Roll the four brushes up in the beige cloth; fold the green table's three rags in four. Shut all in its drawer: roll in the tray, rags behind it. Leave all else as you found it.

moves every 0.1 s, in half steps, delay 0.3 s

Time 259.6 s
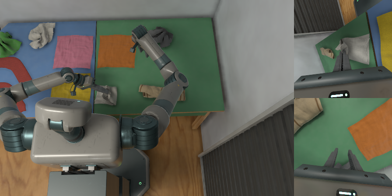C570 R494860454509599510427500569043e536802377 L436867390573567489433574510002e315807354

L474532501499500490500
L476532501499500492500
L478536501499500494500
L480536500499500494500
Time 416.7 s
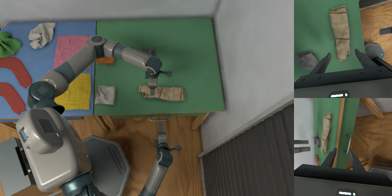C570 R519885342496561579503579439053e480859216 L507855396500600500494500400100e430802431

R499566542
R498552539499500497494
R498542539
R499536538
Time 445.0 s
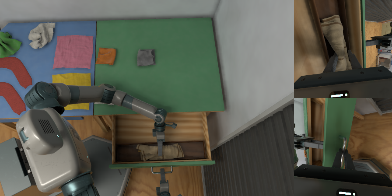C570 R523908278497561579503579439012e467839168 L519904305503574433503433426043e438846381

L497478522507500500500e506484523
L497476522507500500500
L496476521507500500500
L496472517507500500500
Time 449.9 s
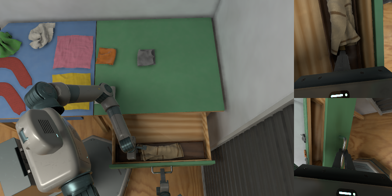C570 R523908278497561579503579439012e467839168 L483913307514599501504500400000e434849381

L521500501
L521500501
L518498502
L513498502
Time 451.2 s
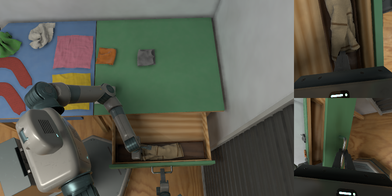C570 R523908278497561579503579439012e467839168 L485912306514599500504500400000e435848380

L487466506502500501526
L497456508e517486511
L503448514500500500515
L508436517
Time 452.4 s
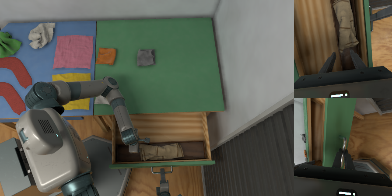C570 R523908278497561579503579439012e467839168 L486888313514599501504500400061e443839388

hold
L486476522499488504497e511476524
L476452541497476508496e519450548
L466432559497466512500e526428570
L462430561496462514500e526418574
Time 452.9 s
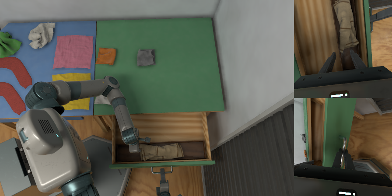C570 R523908278497561579503579439012e467839168 L486887313513599501506500400058e443838389

L461432563497460512500e522414576
L461436563497460512496e515410576
L460444562498462511500e506408578
L460450565498462511500e498410577
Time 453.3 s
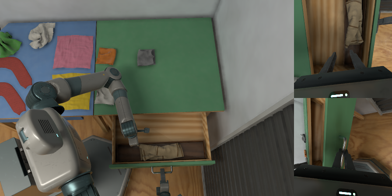C570 R523908278497561579503579439012e467839168 L480875325506600501529499404053e447826401

L459460564497462508500e480432571
L460468565498460506496e465454565
L461476563498460503500e457456565
L460482565499460502500e451458564
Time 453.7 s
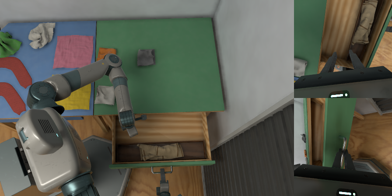C570 R523908278497561579503579439012e467839168 L474868334502600501547500412053e447812413

L459486566499460502500e442466560
L457488565499458502500e432480556
L456488567500458500500
L456490567500458500497
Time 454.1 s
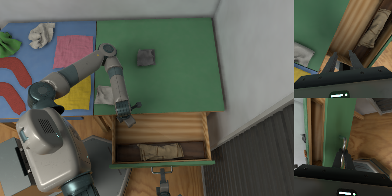C570 R523908278497561579503579439012e467839168 L467864346500600500568500427049e439805424

L455492569500458500500
L456492567500458500500
L458494568500458500500
L459494566502460501497
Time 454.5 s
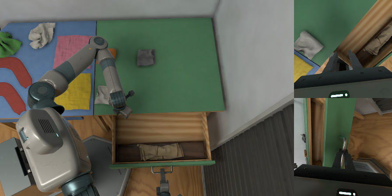C570 R523908278497561579503579439012e467839168 L460863357500600499584499446046e426803433

L462494566502462501500
L461494563502464501500
L464496563500466500500
L467498562500470500500
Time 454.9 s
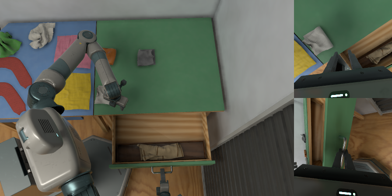C570 R523908278497561579503579439012e467839168 L455862367500600500593500464043e411801440

L469504559500472500500e420472524
L472512558502474501500
L473522556501476503500
L476532556501480503500
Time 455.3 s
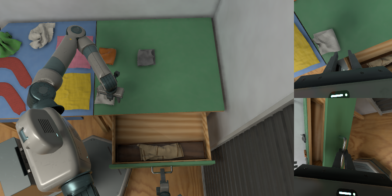C570 R523908278497561579503579439012e467839168 L449862378500600500598500482043e397797444

L478540552501482503500
L480544549502484501500
L485532533
L491516518500494500500
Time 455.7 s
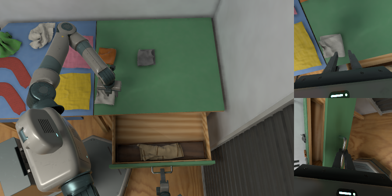C570 R523908278497561579503579439012e467839168 L445868388498600500600502496043e386794446

L497504505500498500500
hold
hold
hold
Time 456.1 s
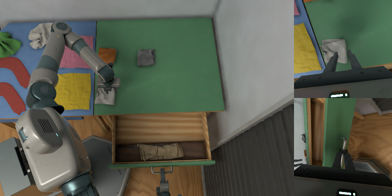C570 R523908278497561579503579439012e467839168 L444871391498600500600502499043e381794446

L503520499502502501500
L507542500501502503500
L507554500
L506550499499502502500
L503540499500502500500
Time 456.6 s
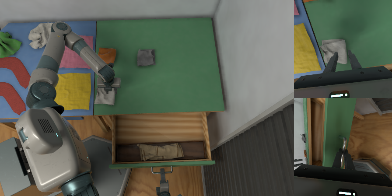C570 R523908278497562579503579439012e467839168 L444875392497600500600503499043e382796446

L500530500
L500522500
L498514499500500500496
L497508498
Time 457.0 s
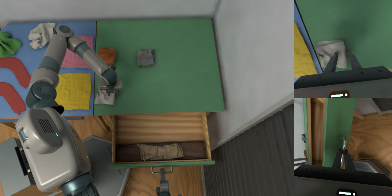C570 R523908278497562579503579439012e467839168 L445881392496600500600504498043e383799445

L494504498500500500493
L493504500500500500495
L491504499500500500492
L491504499
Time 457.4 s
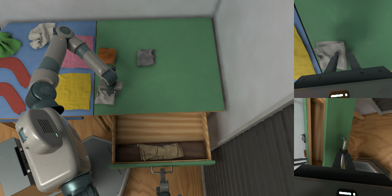C570 R523908278497562579503579439012e467839169 L445883392496600500600504498034e383800444

L491504499500500500493
L488506500
L488506500500500500493
L488506500
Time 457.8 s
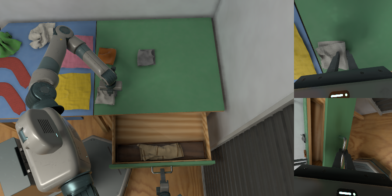C570 R523908278497562579503579439012e467839168 L444883392496600500600504498022e382800444

L488506500500500500494
L487506498501500503500
L486506500501500503495
L487506498
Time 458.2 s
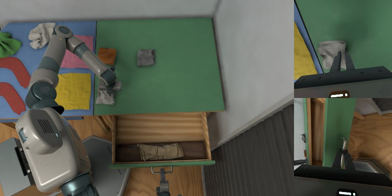C570 R523908278497562579503579439012e467839168 L443882392496600500600504497013e381800445

L486506500501500503500
Le502496501
L486506500499500504496
hold
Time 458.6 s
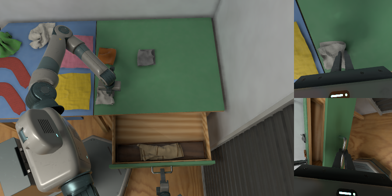C570 R523908278497561579503579439012e467839168 L441883392495600501600505497012e381800445

hold
hold
hold
L498496499500498500500
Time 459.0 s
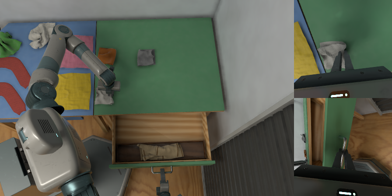C570 R523908278497561579503579439012e467839169 L441883392493600500600507497011e381799445

L501486498
L506476499499500497496
L510468499499500497500
L514460500501500496497
L517454499
L521448497501500496500
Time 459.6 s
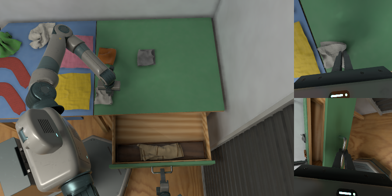C570 R523908278497561579503579439012e467839168 L441880392494600500600506498005e381798445

L525444497
L527444499501500496500
L530444498
L531444496499500497500
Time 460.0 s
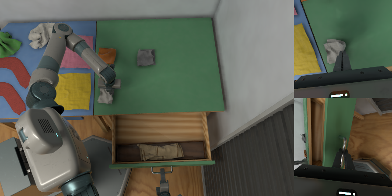C570 R523908278497561579503579439012e467839168 L445872392496600500600504498003e383795446

L532444495499500497500
L534444491499498497500
L536444488499498497500e541480503
L536452485499498497500e545482501
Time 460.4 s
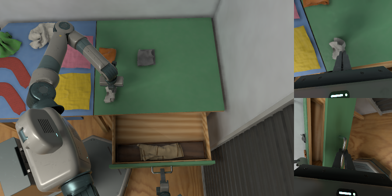C570 R523908278497561579503579439012e467839168 L450862391498600500600502498003e387792447

L537458483
L536470481501498498500
L537476476
L536484474500498500500
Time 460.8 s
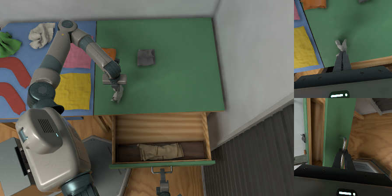C570 R523908278497562579503579439012e467839168 L456855390500600500600500499003e394789447

L537486469500498500500
L536490466
L533492464500498500500
L523496472
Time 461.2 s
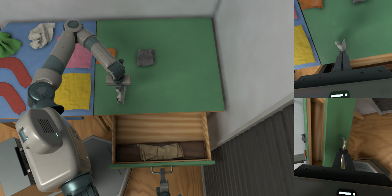C570 R523908278497562579503579439012e467839168 L463851385500600500600500500003e403790445

hold
hold
L498498499
hold
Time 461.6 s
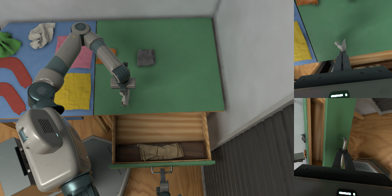C570 R523908278497562579503579439012e467839168 L468850381500600500600500501003e411791443

hold
hold
hold
hold
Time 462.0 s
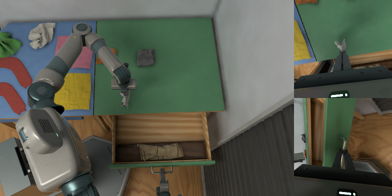C570 R523908278497562579503579439012e467839168 L468850381500600500600500501003e411791443

hold
hold
hold
hold
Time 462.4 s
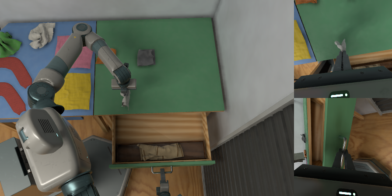C570 R523908278497562579503579439012e467839168 L468850381500600500600500501003e411791443

hold
hold
hold
hold
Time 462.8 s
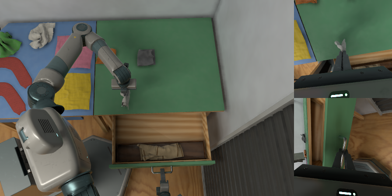C570 R523908278497562579503579439012e467839168 L468850381500600500600500501003e411791443

L502498497
L523498479
L547498457500498500500
L563498440
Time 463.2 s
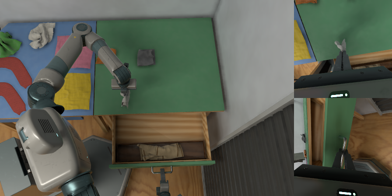C570 R523908278497562579503579439012e467839168 L468850381500600500600500501003e411791443

L566498435
L557498434499498497500
L545498434e575508458
L533498435
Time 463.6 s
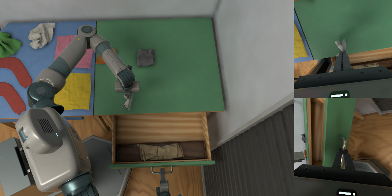C570 R523908278497562579503579439012e467839168 L477850373499600500600501502003e424794437

L525498435500498500500
L518500435500498500500
L515502436
L513502437
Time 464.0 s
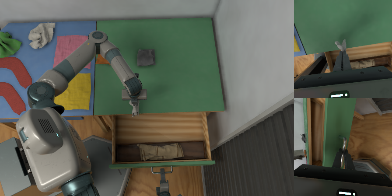C570 R523908278497562579503579439012e467839168 L484850362500600500600500503003e436795431

L512504438
L510504437
L508504441
L504502457
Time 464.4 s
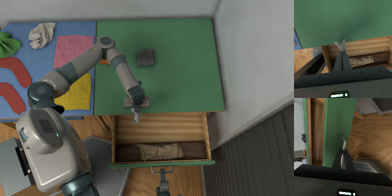C570 R523908278497562579503579439012e467839168 L486851353500600500600500504003e445797423

L500500478
L497498493498498499500
hold
L497498501
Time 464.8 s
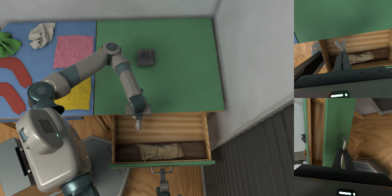C570 R523908278497562579503579439012e467839168 L488851343500600500600500504003e450799418

L497498501500500500500
hold
hold
hold
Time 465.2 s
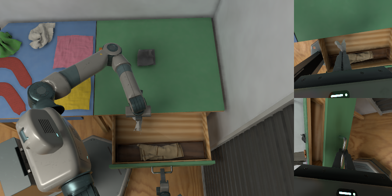C570 R523908278497561579503579439012e467839168 L488851343500600500600500504003e450800418

hold
hold
hold
hold
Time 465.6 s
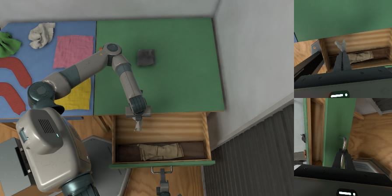C570 R523908278497561579503579439012e467839168 L488851343500600500600500504003e450799418

hold
hold
hold
hold
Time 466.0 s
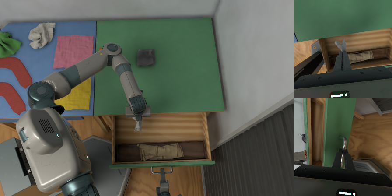C570 R523908278497561579503579439012e467839168 L488851343500600500600500504003e450799418

hold
R498498499 L497502501
L497506501
Re502510497 L497514501e502510501
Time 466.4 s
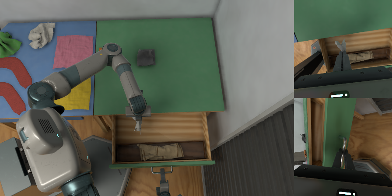C570 R523908278497561579503579439012e467839168 L488851343500600500600500504003e450799418

Re504516493 L497522501e503518499
R498496499e506522487 L497530501e503528499
Re510522485 L497534501e503536499
Re511524483 L497540501e501544498
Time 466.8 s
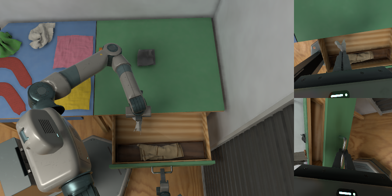C570 R523908278497562579503579439012e467840168 L487854343500600500600500504003e450801418

Re514526483 L497546501e501550498
Re514528483 L497550501e501552498
Re514530483 L497552501e501554498
Re514528483 L497550501e501552498
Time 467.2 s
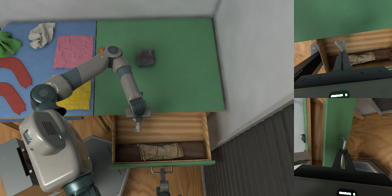C570 R523908278497562579503579438012e468844165 L488860343500600500600500504003e450808418

Re514528485 L497548501e501550498
R498498499e513526487 L497544501e501546498
Re512522489 L497540501e501542498
Re511518490 L497532501e501534498
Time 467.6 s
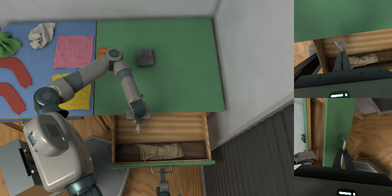C570 R523908278497562579503579438012e470849162 L488869343500600500600500504003e450817418

L497524501e501526498
R498500499 L497516501
hold
hold
